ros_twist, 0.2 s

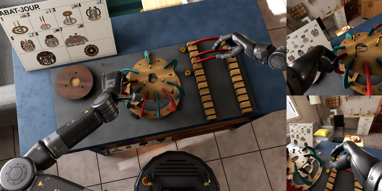R 562 -79 238, -10 69 -71, 96 25 10, 16, tips 15 31 124, 23 62 125, 7 62 125, -10 40 66, -22 39 60. L 459 273 158, 15 -23 -96, -98 -16 -11, 0, tips 16 -39 125, 24 -55 126, 6 -54 125, -10 -43 56, -22 -42 50. Base. Camera 138 190 1165, 27 1 -96, 0 -100 -1

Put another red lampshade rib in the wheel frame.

right_twist: {linear: {x: 0.000, y: 0.000, z: 0.000}, angular: {x: 0.00, y: 0.00, z: 0.00}}
right_gripper: {position: 0.016}
right_thumb: {thumb_x: 0.000, thumb_y: 0.000, thumb_z: 0.000}
right_index: {index_x: 0.000, index_y: 0.000, index_z: 0.000}
right_middle: {middle_x: 0.000, middle_y: 0.000, middle_z: 0.000}
right_ring: {ring_x: 0.000, ring_y: 0.000, ring_z: 0.000}
right_little: {little_x: 0.000, little_y: 0.000, little_z: 0.000}
left_twist: {linear: {x: 0.000, y: 0.000, z: 0.000}, angular: {x: 0.00, y: 0.00, z: 0.00}}
left_gripper: {position: 0.002}
left_thumb: {thumb_x: 0.000, thumb_y: 0.049, thumb_z: 0.014}
left_index: {index_x: 0.004, index_y: -0.026, index_z: 0.008}
left_middle: {middle_x: 0.002, middle_y: -0.028, middle_z: 0.011}
left_ring: {ring_x: 0.000, ring_y: 0.000, ring_z: 0.000}
left_little: {little_x: 0.000, little_y: 0.000, little_z: 0.000}
cmd_vel: {linear: {x: 0.000, y: 0.000}, angular: {z: 0.00}}
